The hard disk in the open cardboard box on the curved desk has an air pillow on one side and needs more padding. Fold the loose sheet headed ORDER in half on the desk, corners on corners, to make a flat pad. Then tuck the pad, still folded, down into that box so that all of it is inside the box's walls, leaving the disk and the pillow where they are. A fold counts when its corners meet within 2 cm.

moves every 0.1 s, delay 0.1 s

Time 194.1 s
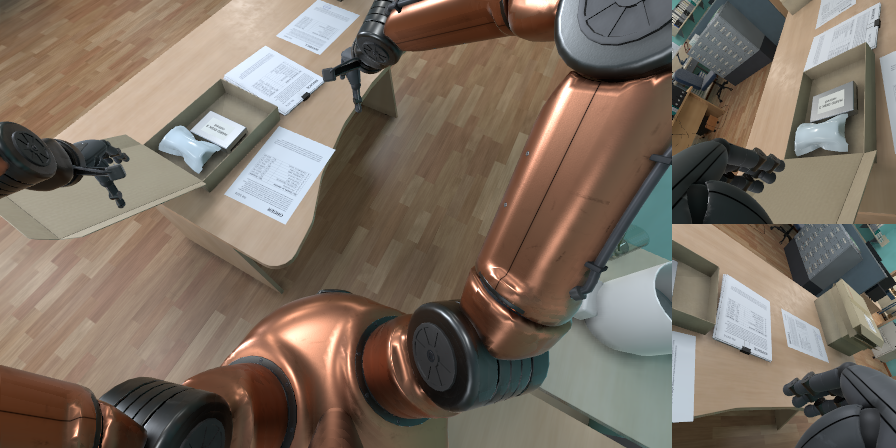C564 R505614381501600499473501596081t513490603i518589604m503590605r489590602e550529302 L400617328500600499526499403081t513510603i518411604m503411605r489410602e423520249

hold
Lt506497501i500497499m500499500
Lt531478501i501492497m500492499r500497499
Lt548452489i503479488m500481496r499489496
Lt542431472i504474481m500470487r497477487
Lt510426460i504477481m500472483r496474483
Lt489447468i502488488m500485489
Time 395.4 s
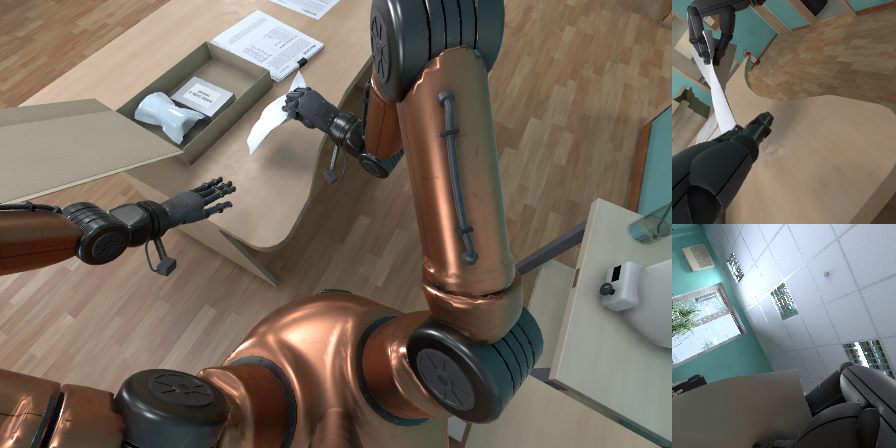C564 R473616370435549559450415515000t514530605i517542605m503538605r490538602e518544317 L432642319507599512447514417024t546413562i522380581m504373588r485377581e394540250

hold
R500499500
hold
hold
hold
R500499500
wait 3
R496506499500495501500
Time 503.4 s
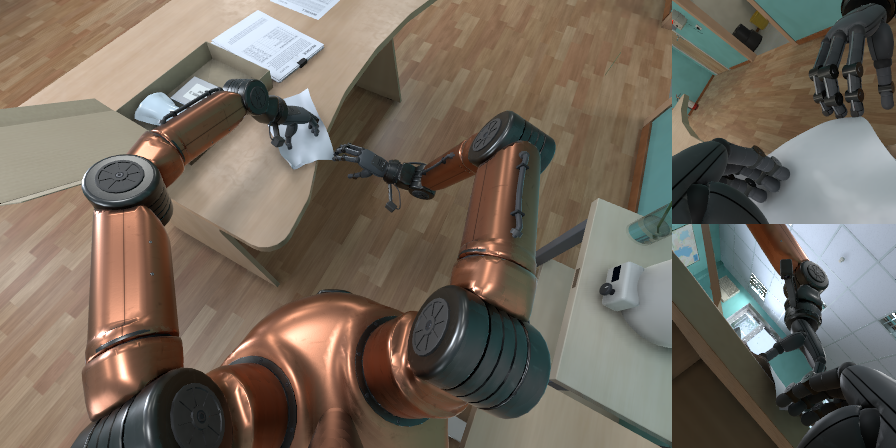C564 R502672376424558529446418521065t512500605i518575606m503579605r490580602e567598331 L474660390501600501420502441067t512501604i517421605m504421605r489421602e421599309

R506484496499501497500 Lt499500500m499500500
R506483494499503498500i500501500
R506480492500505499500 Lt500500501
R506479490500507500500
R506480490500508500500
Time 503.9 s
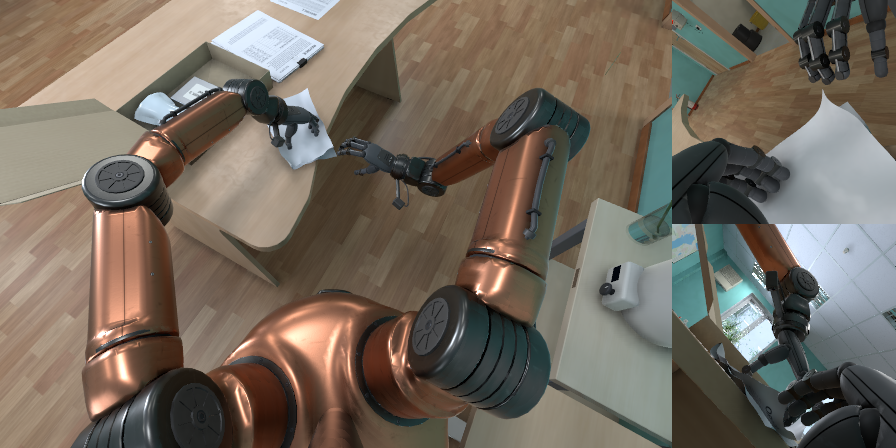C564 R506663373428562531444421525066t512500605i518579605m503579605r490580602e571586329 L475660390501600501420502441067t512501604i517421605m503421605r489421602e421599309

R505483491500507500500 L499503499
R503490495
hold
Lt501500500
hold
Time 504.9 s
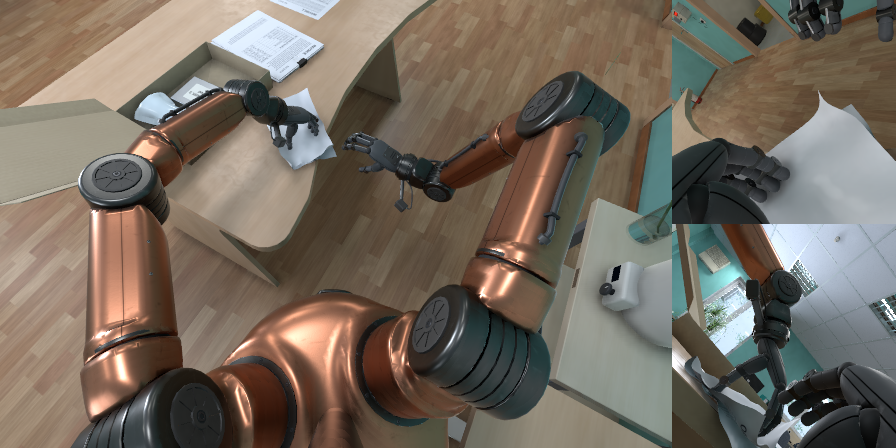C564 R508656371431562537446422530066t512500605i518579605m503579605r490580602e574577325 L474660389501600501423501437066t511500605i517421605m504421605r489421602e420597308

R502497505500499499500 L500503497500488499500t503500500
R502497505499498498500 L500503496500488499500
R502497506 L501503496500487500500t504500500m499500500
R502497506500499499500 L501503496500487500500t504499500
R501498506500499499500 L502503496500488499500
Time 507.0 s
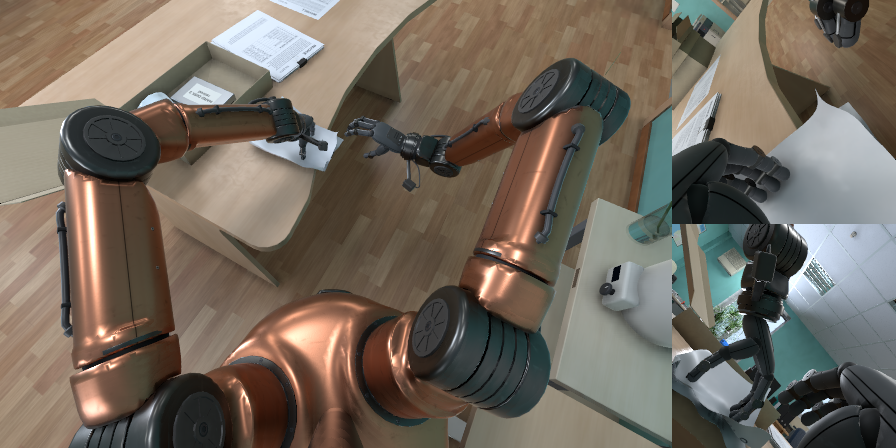C564 R510652378433567531439426529066t512500605i518579605m503579605r490580602e571574326 L477660385500600502479502402066t513500604i517421605m504421605r489421602e428576309

R486497514496496490500 Lm499500500
R482498516495496488500
R482500514495496488500
R484502510496498490500
R486506506497500492500
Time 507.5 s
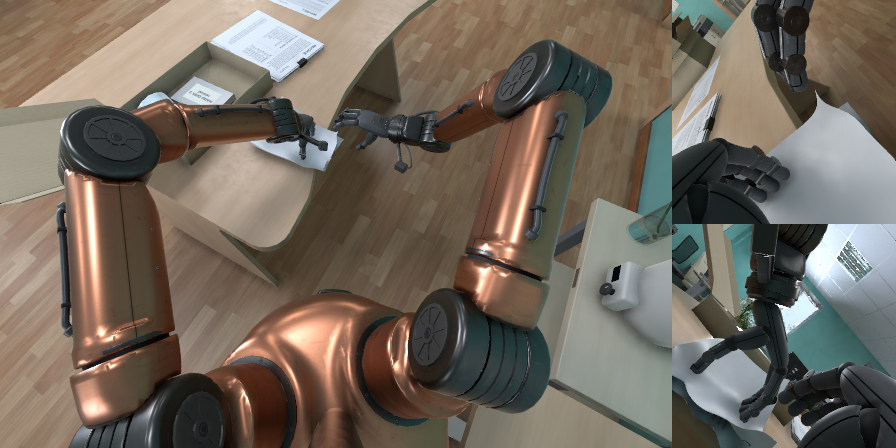C564 R504652384444580521426440529066t512500605i518579605m503579605r490580602e561568328 L477660385500600502479502402066t513500604i517421605m503421605r489421602e428576309

R491510503498500495500
R496512502499500498500
R499512501
R501512500 Lt502497501
R503511499501500503500
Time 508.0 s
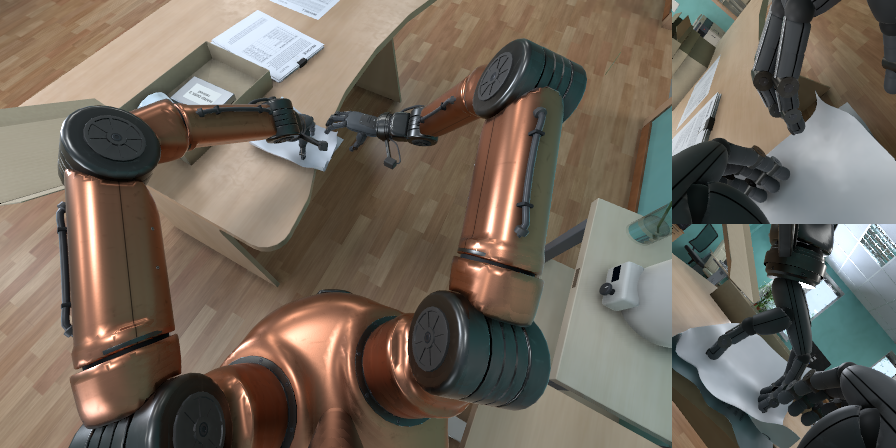C564 R500657386450585518421447530066t512500605i518579605m503579605r490580602e557570331 L477660385500600502479502402066t513500604i517421605m503421605r489421602e428576309

R506510498503500505500 Lm501500500
R507510497503500506500
R507509497503500507500
R506509498503500508500
R506509498503500508500
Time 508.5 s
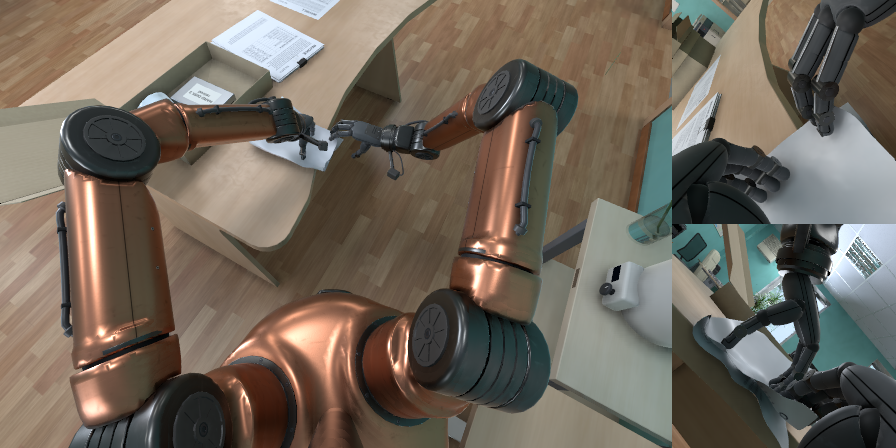C564 R502663385443579522426439528066t512500605i518579605m503579605r490580602e560578332 L477660386500600502479502402066t513500605i517421605m504421605r489421602e428576309

R504509498503500508500 Lm499500500
R503509499503500508500
R502509499503500507500
R501508499502500506500
R500507500502500506500
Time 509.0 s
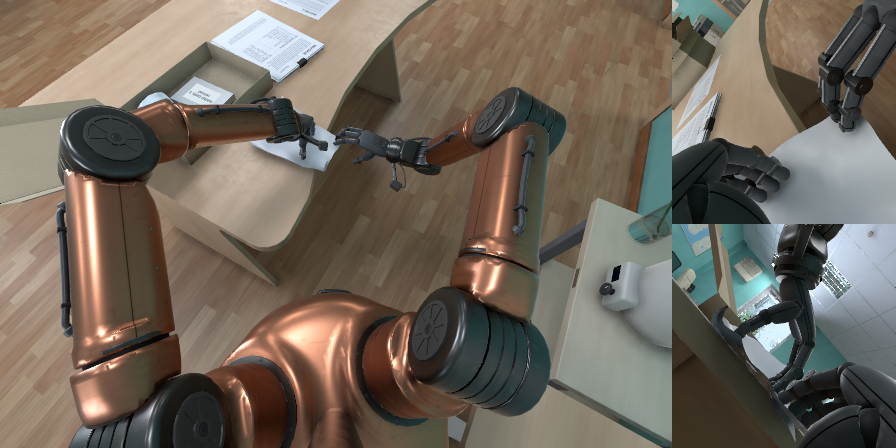C564 R504668384432569526436427524066t512500605i518579605m503579605r490580602e564590332 L477660385500600502479502402066t513500605i517421605m503421605r489421602e428576309

R500507501502500505500
R499507501501500504500 Lt502497500
R498506501501500504500
R498505500501501503500
R498505500501501503500
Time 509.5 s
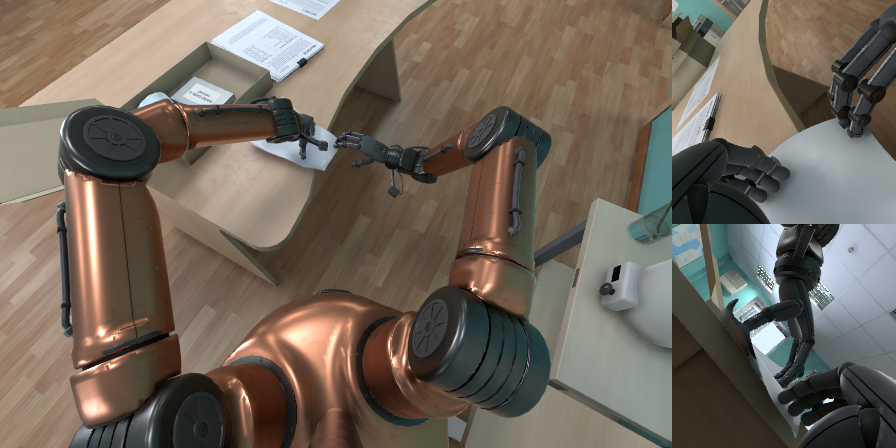C564 R503671385426561528443421522066t512500605i518579605m503579605r490580602e564599332 L477660385500600502479502402066t513500604i517421605m503421605r489421602e428576309

R498504501502500503500
R498503501 Lm501500500
R499502501500500501500 Lt501497500
hold
hold
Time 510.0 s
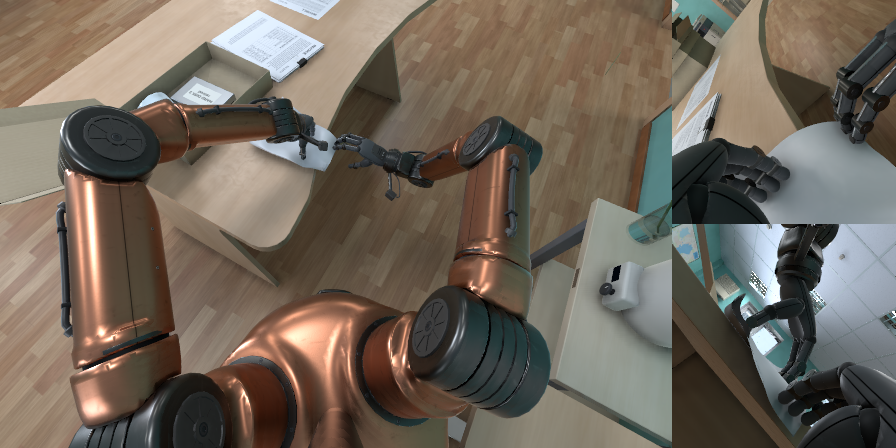C564 R502673385424558529446418521066t512500605i518579605m503579605r490580602e564603332 L477660385500600502479502402066t513500604i517421605m504421605r489421602e428576309

hold
R499500500500500501500
R498501500501500501500
R498501500501500501500 Lt501497501
R499501501 Lm499500500
R499501501500500502500
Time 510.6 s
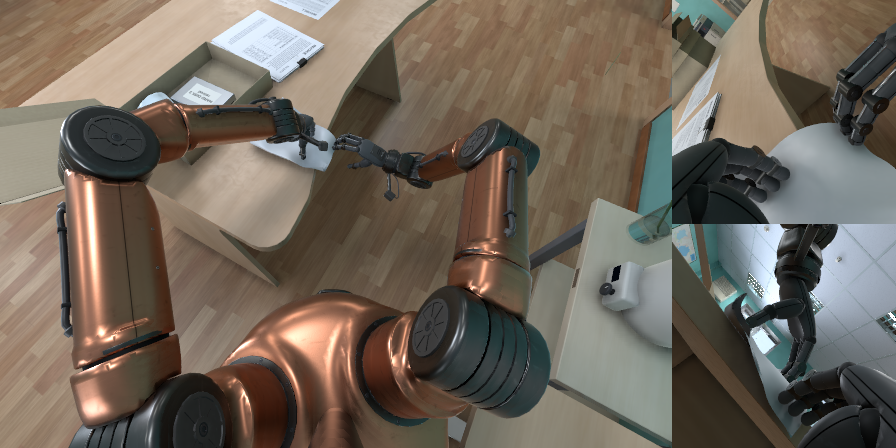C564 R502673385423556530448417520066t512500605i517579605m503579605r490580602e563604332 L477660385500600502480502402066t513500604i517421605m504421605r489421602e427576309

R499501501
R499501500 Lm500500501
R499501500
hold
hold
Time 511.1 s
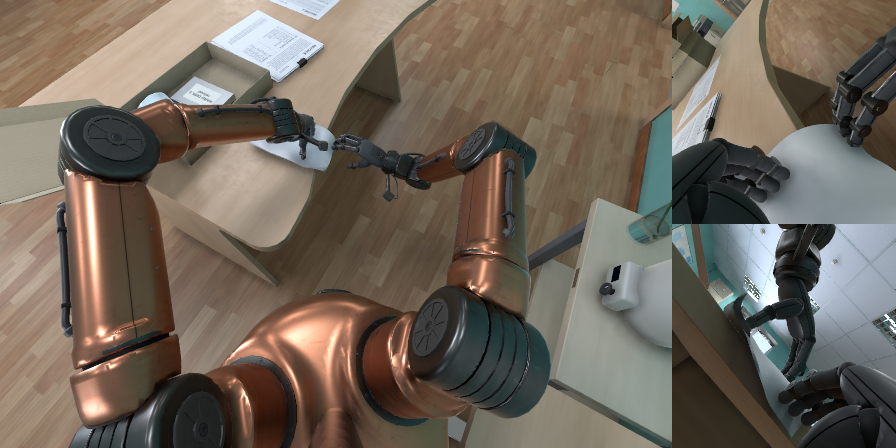C564 R501673385422555530449416520066t512500605i518579605m503579605r490580602e563606332 L477660386500600502479502402066t513500605i517421605m503421606r489421602e428576309

R499499500501500501500 Lt501498501
hold
R499498501501500501500
R499497501501500502500 Lt501498500m500500499
R499497501
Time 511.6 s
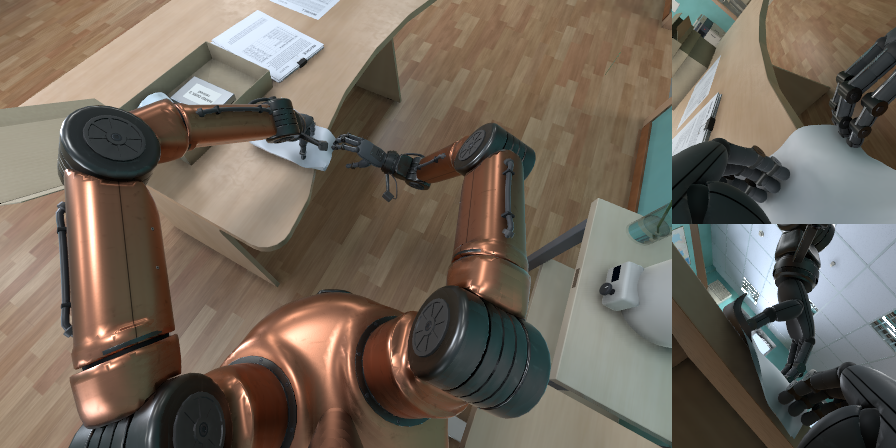C564 R501673385421554530450416519066t512500605i517578605m503579605r490580602e563606332 L477660386500600502479502402066t513500605i517421605m503422606r489421602e427576309

R499497500500500501500
R499496500500500502500 Lt501498500
R499497501501500502500
Lt501498500m501500500
R500499500
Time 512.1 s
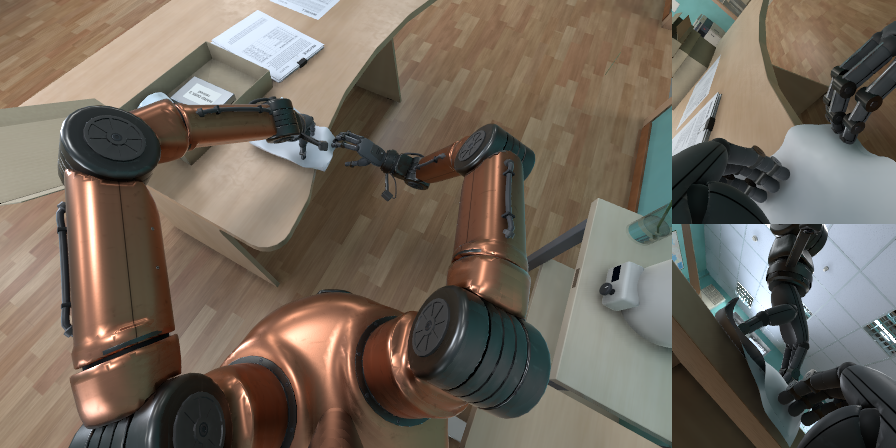C564 R500671386419550531453414518066t512500605i517578605m503579605r490580602e563607331 L477660386500600502480502402066t513500605i517421605m503421605r489421602e428576309

hold
hold
Ri501501501
Lm500500501
R503499499499500499500
R505498498499500498500
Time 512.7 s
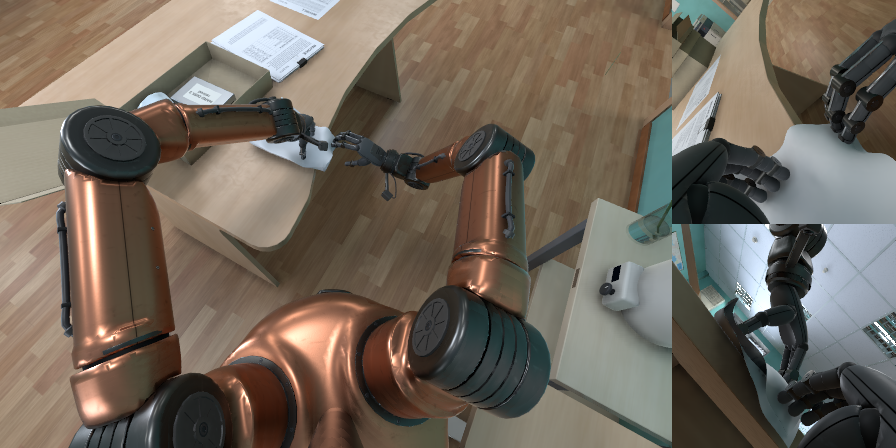C564 R500671386419550531453413518066t512500605i518579606m503579605r490580602e563607331 L477660386500600502480502402066t513500604i517421605m504421605r489421602e428576309

R507496497499500497500i500500499
R508493496499500496500
R508489496498500496500i499500499
R507487495498500496500 Lm499499500
R507484494498501496500e510475496 Le499502500
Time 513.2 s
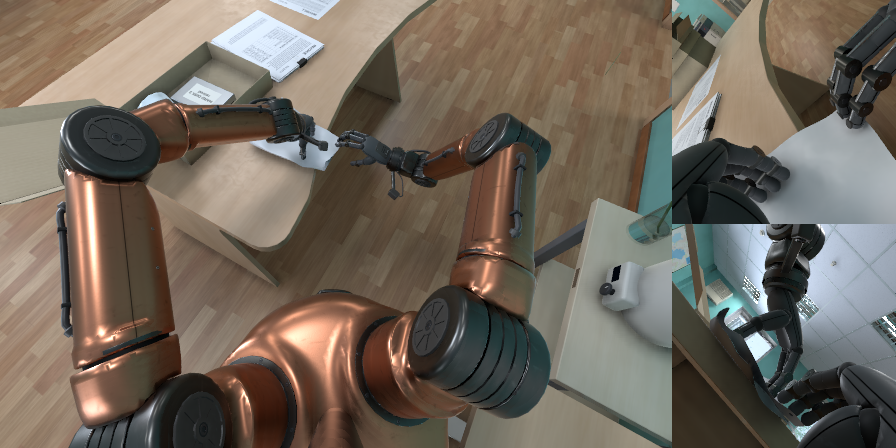C564 R504669384422555530449416520066t512500605i518579605m503579605r490580602e566599331 L477660385500600502480502402066t513500604i517421605m504421606r489421602e428576309

R507483493498501496500
R508481491499502496500 Lm500500499
R507481490499503496500
R507481490498504496500
R506483491498503497500
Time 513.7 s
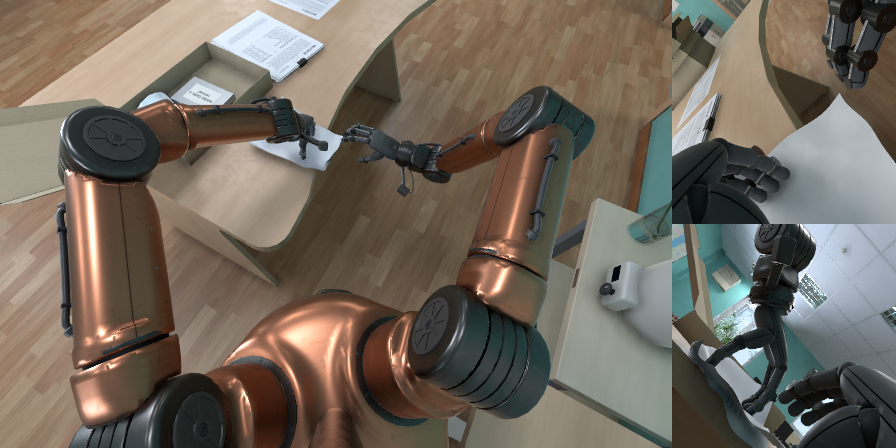C564 R508659380428562531443421524066t512500605i517579605m503579605r490580602e571584328 L478660385500600502479502402066t513500604i517421605m503421605r489421602e427577309

R504490495
hold
R500500500500500500500
hold
R500500500 L499503500
